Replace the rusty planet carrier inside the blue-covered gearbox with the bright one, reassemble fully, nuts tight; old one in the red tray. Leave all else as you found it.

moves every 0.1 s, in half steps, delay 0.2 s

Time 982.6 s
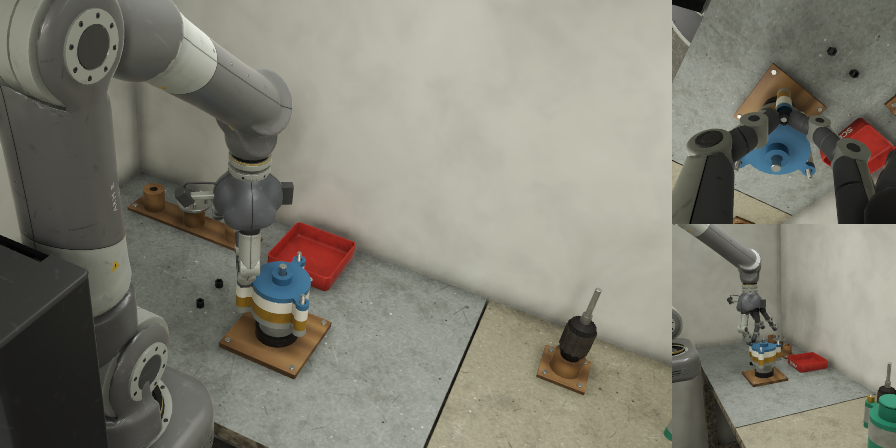C536 R485675462500600500479500598008t500483677i530626656m500515679r470626656e449556385

R500500500500556500500t500496500m500504500
R500500500500578500500t500496500m500504500
R500500500500592500500t500493499i500499501m500507499r500499501
R500500500500592500500t500495499m500505499
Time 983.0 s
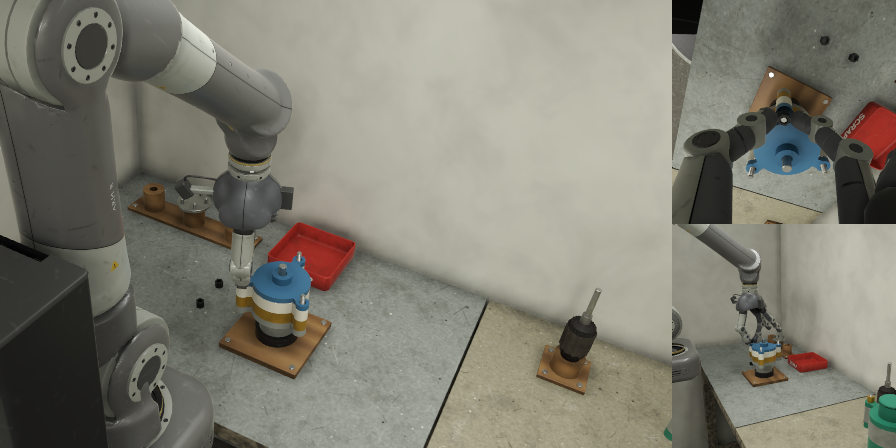C536 R485675462500600500509500600014t500480677i530626656m500518679r470626656e448556386

R500500500500586500500m500503499
R500500500500562500500t500499500
R500500500500526500500
hold
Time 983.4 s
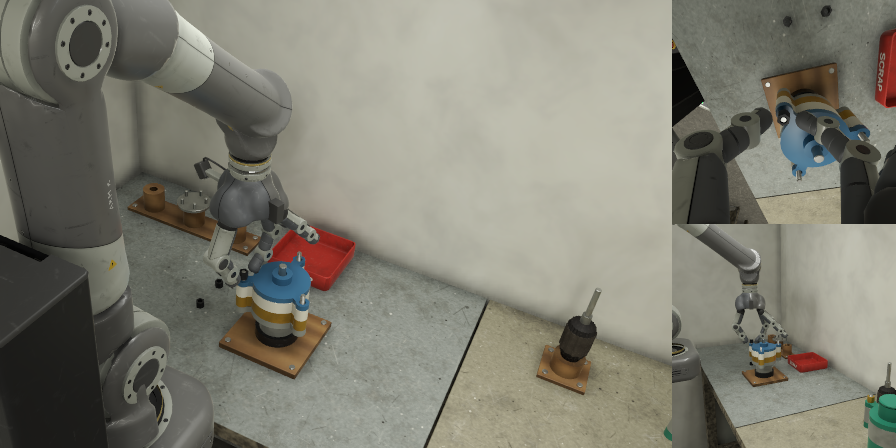C536 R485675462500600500568500573025t500475676i530625656m500523678r470625656e447556386

hold
R500500500500500500500t500508500i500501499m500492500r500501499
hold
hold
hold
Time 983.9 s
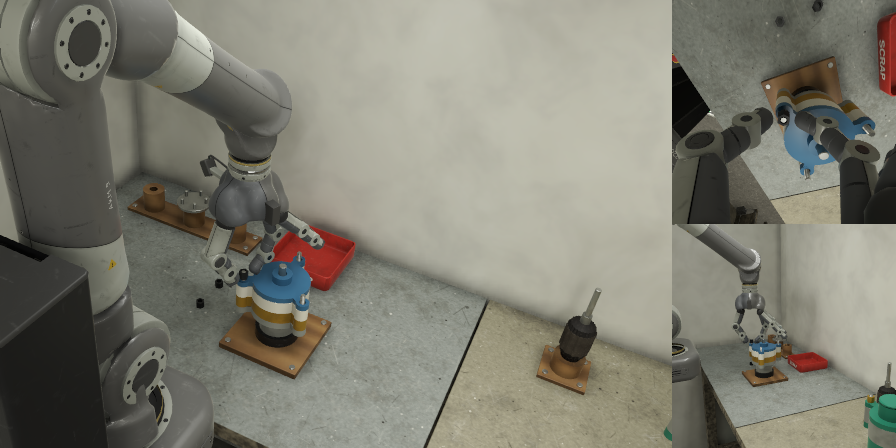C536 R485675462500600500573500569019t500478676i530625656m500520678r470625656e447556386

Rt500503499m500498500
Rt500504499m500497500
Rt500505498m500496500
Rt500506498m500495500
Rt500507498m500494499
Rm500494498
R500500500t500508498m500494497
hold
R500500500500496500500
R500500500500482500500
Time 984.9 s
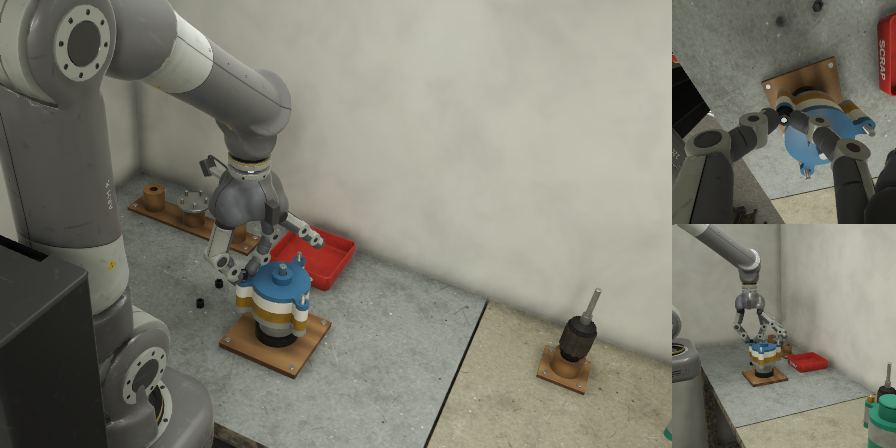C536 R485675462500600500573500569008t500483676i530626656m500515679r470626656e447556386

R500500502500462500500
R502500502500438500500
R502498502500420500500
R500498502500410500500
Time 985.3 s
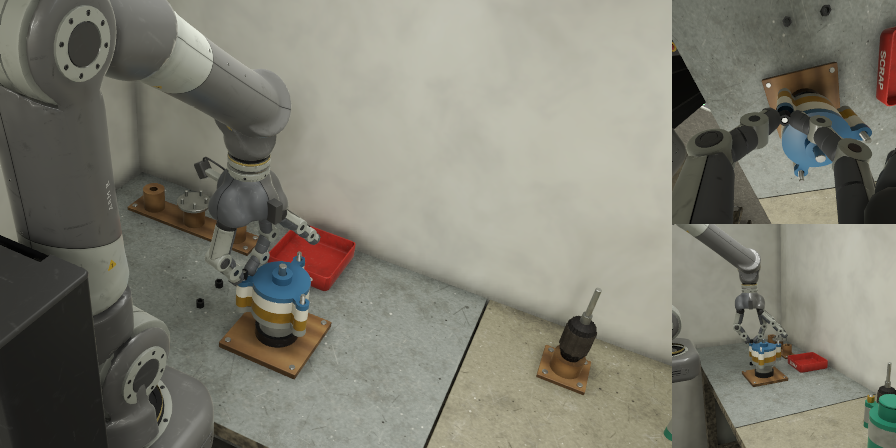C536 R485675462500600500562500579008t500484676i530626656m500516679r470626656e447556386

R500500502500404500500
R500500500500402500500
R500500500500402500500
R500500500500402500500
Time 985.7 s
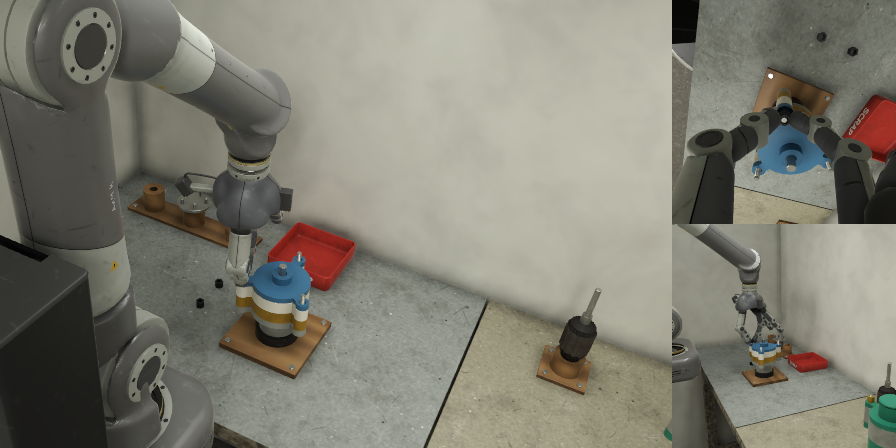C536 R485675462500600500500500600008t500484676i530626656m500516679r470626656e448556385

R500500502500402500500
R500500502500402500500
R498500500500402500500
R498500500500402500500
